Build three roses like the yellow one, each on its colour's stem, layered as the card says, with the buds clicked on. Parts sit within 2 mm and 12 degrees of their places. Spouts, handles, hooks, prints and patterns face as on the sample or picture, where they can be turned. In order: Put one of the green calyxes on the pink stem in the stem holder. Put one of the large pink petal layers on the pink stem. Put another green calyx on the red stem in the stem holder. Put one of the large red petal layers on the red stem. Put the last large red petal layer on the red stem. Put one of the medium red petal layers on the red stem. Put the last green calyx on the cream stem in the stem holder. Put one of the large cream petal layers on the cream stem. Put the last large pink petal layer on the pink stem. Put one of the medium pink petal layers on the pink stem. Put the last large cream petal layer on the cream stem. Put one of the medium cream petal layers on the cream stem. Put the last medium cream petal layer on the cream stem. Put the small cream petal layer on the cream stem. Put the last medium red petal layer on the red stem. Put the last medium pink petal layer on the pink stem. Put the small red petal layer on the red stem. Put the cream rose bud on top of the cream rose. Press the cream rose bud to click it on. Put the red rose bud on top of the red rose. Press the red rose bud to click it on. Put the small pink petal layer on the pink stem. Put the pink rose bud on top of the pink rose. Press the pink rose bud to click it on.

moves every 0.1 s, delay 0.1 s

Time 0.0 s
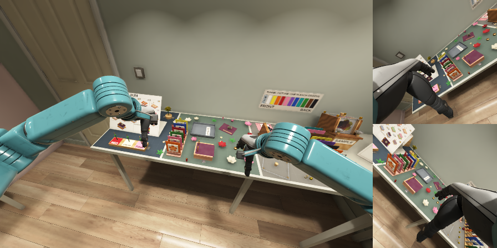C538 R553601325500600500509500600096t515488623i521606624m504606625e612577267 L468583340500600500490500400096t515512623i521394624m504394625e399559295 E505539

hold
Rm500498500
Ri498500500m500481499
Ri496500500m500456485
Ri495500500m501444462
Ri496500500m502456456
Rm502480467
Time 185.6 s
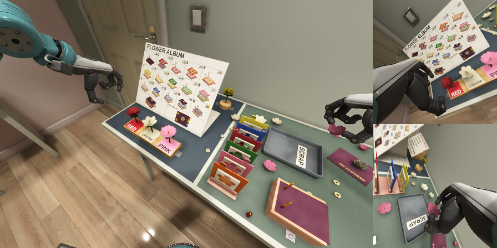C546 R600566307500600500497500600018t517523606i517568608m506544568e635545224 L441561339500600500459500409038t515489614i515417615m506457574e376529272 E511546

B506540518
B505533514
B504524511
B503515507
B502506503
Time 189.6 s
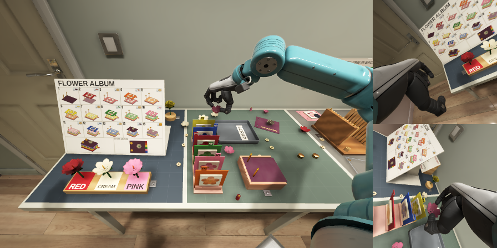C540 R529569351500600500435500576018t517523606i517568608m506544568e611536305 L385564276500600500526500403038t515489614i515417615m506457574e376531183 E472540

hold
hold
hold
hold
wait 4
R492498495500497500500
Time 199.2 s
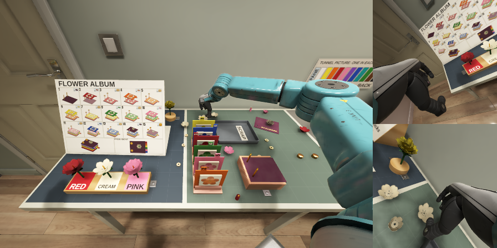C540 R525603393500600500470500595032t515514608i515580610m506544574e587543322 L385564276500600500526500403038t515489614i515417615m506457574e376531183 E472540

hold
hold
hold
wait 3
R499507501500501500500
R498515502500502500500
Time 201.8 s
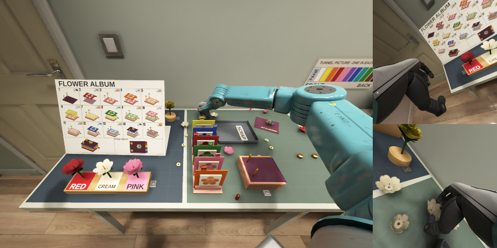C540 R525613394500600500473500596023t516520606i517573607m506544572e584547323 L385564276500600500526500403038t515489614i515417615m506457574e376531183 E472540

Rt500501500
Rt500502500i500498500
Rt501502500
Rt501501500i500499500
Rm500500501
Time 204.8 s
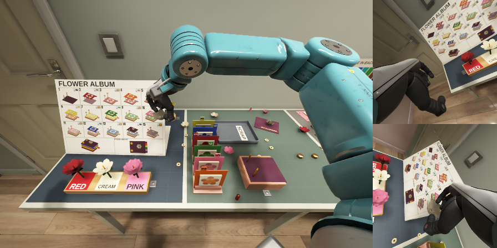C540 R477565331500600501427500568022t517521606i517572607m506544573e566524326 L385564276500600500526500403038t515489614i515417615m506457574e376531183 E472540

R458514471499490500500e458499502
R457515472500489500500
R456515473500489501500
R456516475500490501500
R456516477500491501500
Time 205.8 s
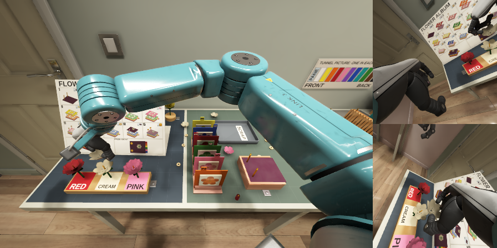C540 R438580308501600500409501542022t517521606i517572607m506544573e530529323 L385564276500600500526500403038t515489614i515417615m506457574e376531183 E472540

R498502500
hold
hold
hold
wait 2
R501508500
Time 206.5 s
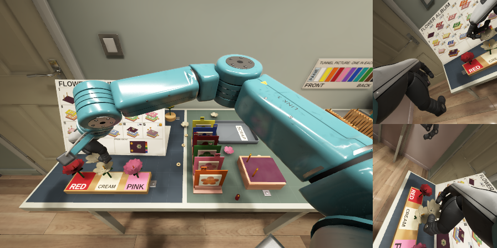C540 R437581308500600500409500541022t517521606i517572607m506544573e528530322 L385564276500600500526500403038t515489614i515417615m506457574e376531183 E472540

R501515499499500501500
R501518499
R500515500499500501500
R499510501499500501500
R499506502
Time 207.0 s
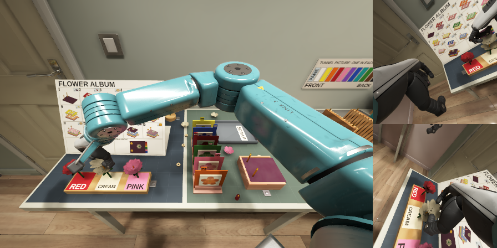C540 R437588307499600499409500541022t517521606i517572607m506544573e529534323 L385564276500600500526500403038t515489614i515417615m506457574e376531183 E472540

R499504501
R500505500
R500506499
R500507500
R500508500
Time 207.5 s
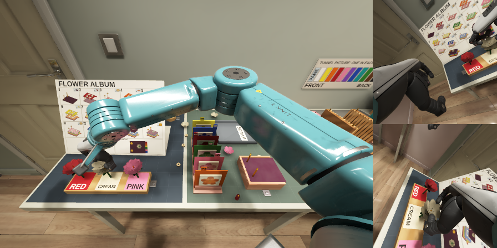C540 R437591308498600498409499541022t517521606i517572607m506544573e529537323 L385564276500600500526500403038t515489614i515417615m506457574e376531183 E472540

R500508500
hold
hold
hold
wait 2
Rt500499501i500501501m500500501
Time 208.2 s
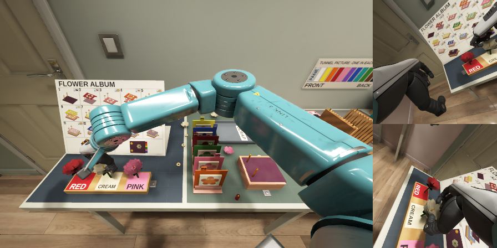C540 R436593308498600498409499541022t517521606i517572607m506544573e529538323 L385564276500600500526500403038t515489614i515417615m506457574e376531183 E472540

Rt499496504i499505504
Rt498492506i498509507m500500501
Rt498491506i498510506m500500501
Ri499507504
Rt499496502
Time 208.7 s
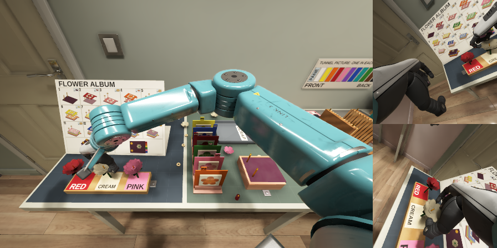C540 R436593308498600498409499541034t515513612i515581614m506544574e529538323 L385564276500600500526500403038t515489614i515417615m506457574e376531183 E472540

Rt499498501
R500499500t500499501
R500498500e500495500
R500497500
R500496500
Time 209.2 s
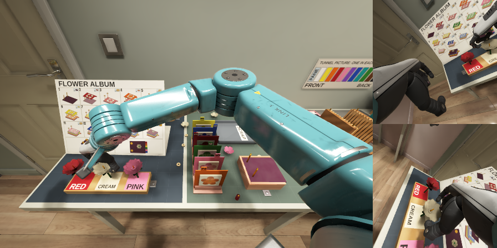C540 R437593308499600498409499541038t515510614i515583615m506544574e529537323 L385564276500600500526500403038t515489614i515417615m506457574e376531183 E472540

R500494500
R500493500
R500493500
R500491500
R500489500
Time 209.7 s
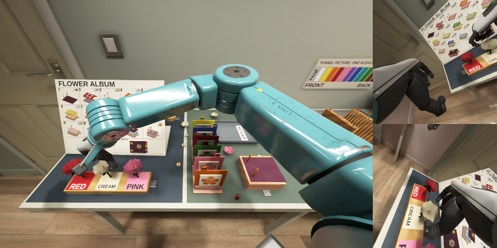C540 R437589308498600498409499541038t515510614i515583615m506544574e529535323 L385564276500600500526500403038t515489614i515417615m506457574e376531183 E472540

R505487500
R513485500500501500500
R526484500500504500500
R541483502500507500500e535486508
R551483504500508500500e545485508
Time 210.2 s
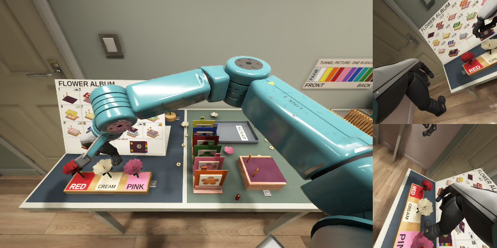C540 R445582308498600498411499545038t515510614i515583615m506544574e534531324 L385564276500600500526500403038t515489614i515417615m506457574e376531183 E472540

R555484506500509500500e549489506
R555486510500509500500e552492503
R554487514500510499500e551492499
R553488519500511499500e553496496
R551488525501511499500e551498492
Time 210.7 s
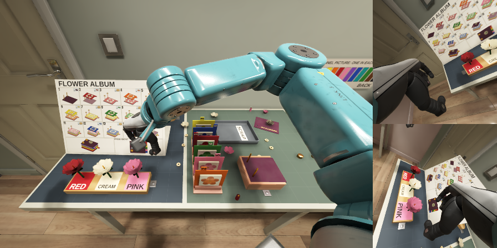C540 R476573314497600500421498561038t515510614i515583615m506544574e566526326 L385564276500600500526500403038t515489614i515417615m506457574e376531183 E472540

R547489532501512499500e549501490
R542491537500512499500e544503488
R536493543500512499500e537504488
R530495548501512499500
R523500551501512499500
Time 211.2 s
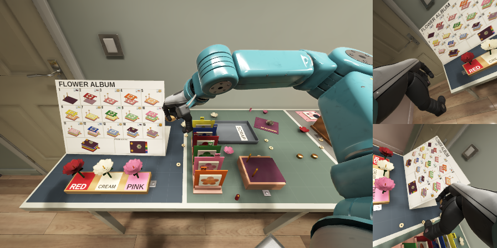C540 R495569332498600501434498575038t515510614i515583615m506544574e584527322 L385564276500600500526500403038t515489614i515417615m506457574e376532183 E472540

R516504555500512500500
R510509555501511500500
R505514554501510500500
R500520552501509500500e484506508
R497527550501508499500e481507509
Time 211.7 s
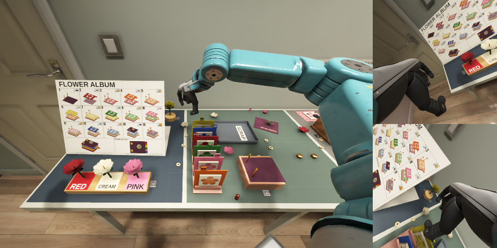C540 R502574361498600501451498587038t515510614i515584615m506544574e587531321 L385565276500600500526500403038t515489614i515417615m506457574e376531183 E472540

R496535542501506499500e483512508
R496545530501504500500e485518507
R497548520501503501500e489520505
R497544514501502500500e490518504
R497534510501502500500e491514503
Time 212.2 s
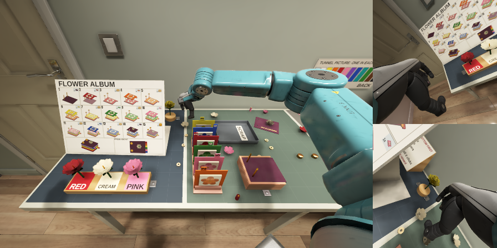C540 R501596379499600502459498591038t515510614i515584615m506544574e578540325 L385564276500600500526500403038t515489614i515417615m506457574e376531183 E472540

R497524507
R499514504
R499506501
hold
hold
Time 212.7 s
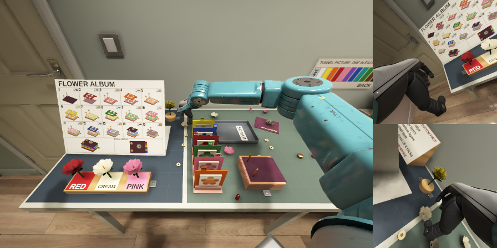C540 R500603381499600503460497592038t515510614i515584615m506544574e576543326 L385564276500600500526500403038t515489614i515417615m506457574e376531183 E472540

R500500500
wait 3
R499508501t501505493i501495493
R499515501
R499518500t501505494i501496494
R500516500t500501500i500499500
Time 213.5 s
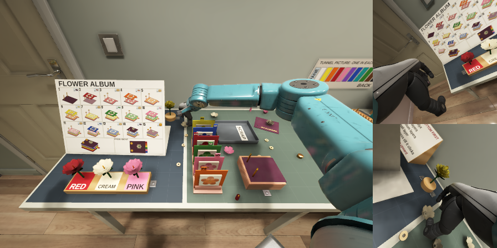C540 R500607381499600503460497592031t516515608i516579609m506544574e575544326 L385564276500600500526500403038t515489614i515417615m506457574e376531183 E472540

R500513500t500502500i500498499m500500497
R500509501t500501500i500499500m499500500
Rt500502499i500498499m500500498
Rm500500498
Rm501500497
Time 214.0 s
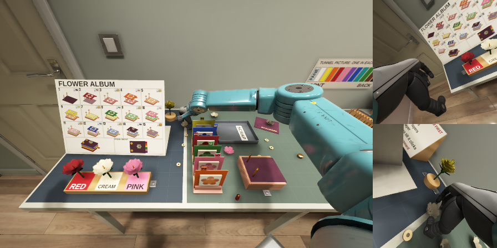C540 R500612381499600503460497592028t516517607i516577608m506544573e574547326 L385564276500600500526500403038t515489614i515417615m506457574e376531183 E472540

Rt500499499i500501499m500500502
hold
hold
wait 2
Rt501505500i501495501
hold
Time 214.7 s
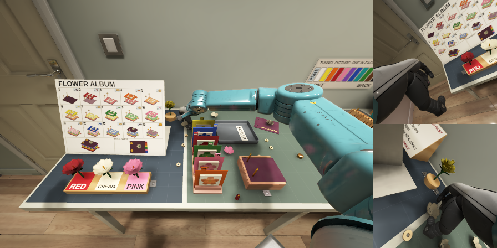C540 R500612381499600503460497592029t516517607i516577607m506544574e574547326 L385564276500600500526500403038t515489614i515417615m506457574e376531183 E472540

Ri501495500
Rt500503500i500495500
Rt500502500
Ri500497500
Rt500498499i500499499
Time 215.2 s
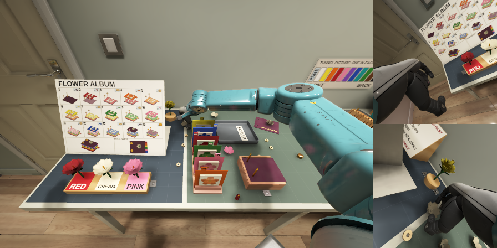C540 R500612381499600503460497592020t516522607i517571608m506544574e574547326 L385564276500600500526500403038t515489614i515417615m506457574e376531183 E472540

Rt500499499i500498499m500500498
R500499500t500501499i501497499m500500497
R500496500m500500497
R500491500m500500497
R500488499m500500497
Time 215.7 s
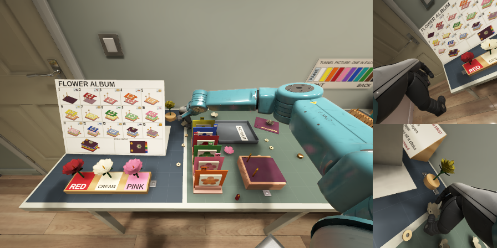C540 R500611381499600503460497592020t517521606i517569607m506544571e574547326 L385564276500600500526500403038t515489614i515417615m506457574e376531183 E472540

R500484498
R500480496e505489499
R499472491e507485498
R499461485500500500500e510481497
R499452482t500501500i500497499e509479497
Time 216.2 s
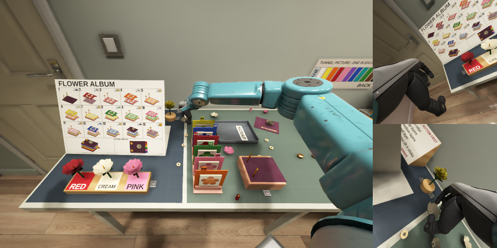C540 R499600378499600503460497592019t516522606i518569608m506544568e577540325 L385564276500600500526500403038t515489614i515417615m506457574e376531183 E472540

R499451482e509479496
R497452479e504480497
R496455473e503482497
R495460467e502483497
R492465463e500481497
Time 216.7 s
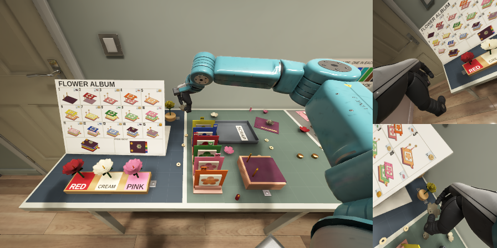C540 R498577368499600503460497591019t517522607i517568607m506544568e580532324 L385564276500600500526500403038t515489614i515417615m506457574e376531183 E472540

R488471458
R485478455
R481487454500498500500
R477498455500494500500
R475505458500490500500t500502499
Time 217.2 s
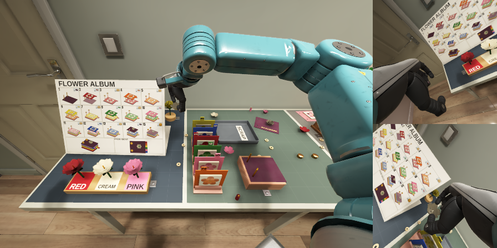C540 R492563346499600504459496591019t517522607i517568607m506544568e576523323 L385564276500600500526500403038t515489614i515417615m506457574e376531183 E472540

R475508464500486500500e482497503
R475508469500483501500e484498502
R474508473500481501500
R473509475500481500500
R471509477500482501500
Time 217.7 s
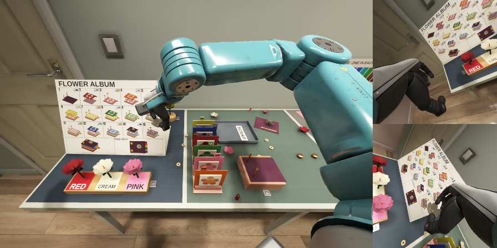C540 R478566327497600504437495577018t517523606i517568607m506544568e567523325 L385564276500600500526500403038t515489614i515417615m506457574e376531183 E472540

R469510478500482501500
R467511480500482501500
R465512482500482501500e473506501
R463513483500482501500
R462514484500481501500
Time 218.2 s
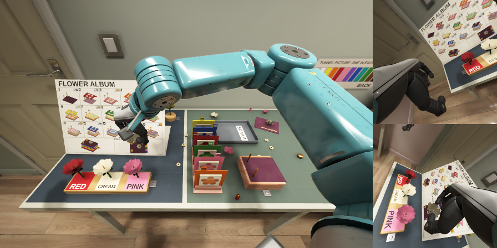C540 R461572316495600503415495552018t517523606i517568607m506544568e554526327 L385564276500600500526500403038t515489614i515417615m506457574e376531183 E472540

R460515486500482501500
R462515489501484501500
R466514491501486501500
R474513494500489501500e480508496
R482511497500492501500
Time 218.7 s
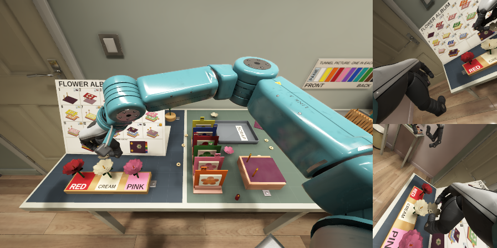C540 R441580309494600502403494524017t517523606i517568607m506544568e538533326 L385564276500600500526500403038t515489614i515417615m506457574e376531183 E472540

R489508498500495501500
hold
hold
hold
hold
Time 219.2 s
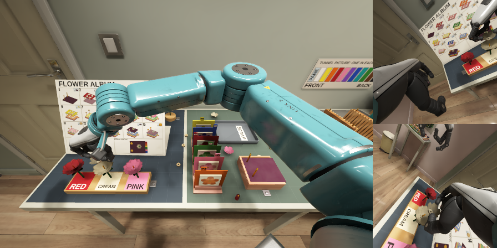C540 R436583308493600502402493516017t517523606i517568607m506544568e533535325 L385564276500600500526500403038t515489614i515417615m506457574e376531183 E472540

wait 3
R500506500498500502500
R501512499496500503500
R502514499495500503500
R501511501496500503500
R499507502
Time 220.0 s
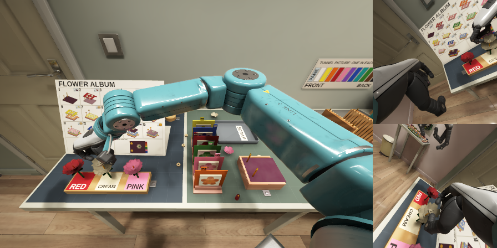C540 R436587307490599497402490516017t517523606i517568607m506544568e535538325 L385564276500600500526500403038t515489614i515417615m506457574e376531183 E472540

R498505502499500501500
R499505500
R500505499
R500505500
R500505500
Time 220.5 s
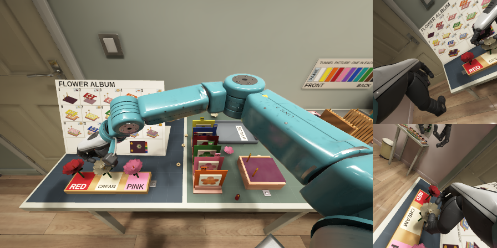C540 R436590308488599495402489516017t517523606i517568607m506544568e536541326 L385564276500600500526500403038t515489614i515417615m506457574e376531183 E472540

R500506500
R500506500
hold
hold
hold
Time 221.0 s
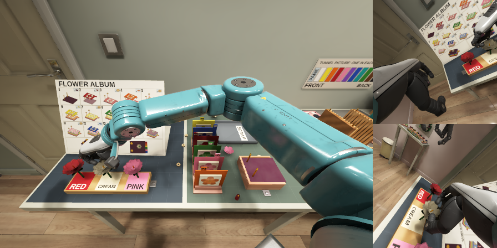C540 R436593308488599495402489516017t517523606i517568607m506544568e536543326 L385564276500600500526500403038t515489614i515417615m506457574e376531183 E472540

hold
hold
Ri500499500
Rt501500500i500499500
Rt500499500i500501500
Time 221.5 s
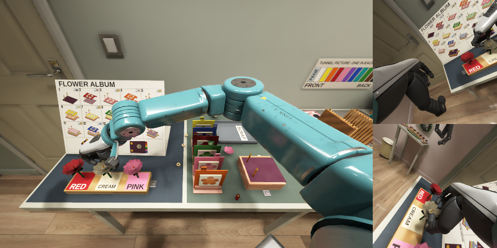C540 R436593308488599495402489516017t517523606i517568607m506544568e536543326 L385564276500600500526500403038t515489614i515417615m506457574e376531183 E472540

Rt500498500i500502500
Rt499497500i500503500
Rt499494501i499507500m500500502
Rt499494501i499508500m500500504
Ri499507500m500500504
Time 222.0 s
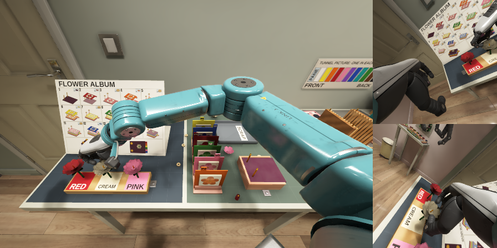C540 R436593308488599495402489516024t516519607i517573608m506544569e536543326 L385564276500600500526500403038t515489614i515417615m506457574e376531183 E472540

Rm500500504
hold
hold
R500499500
R500498500
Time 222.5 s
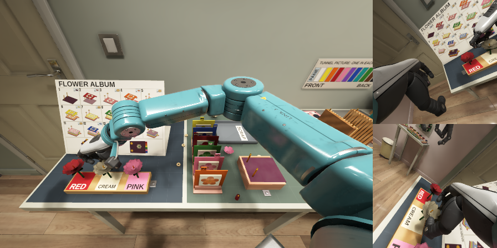C540 R436592308488599495402489516030t516516607i516578608m506544574e536543326 L385564276500600500526500403038t515489614i515417615m506457574e376531183 E472540

R500496500
R500494500
R500492500
R501490500
R501487500
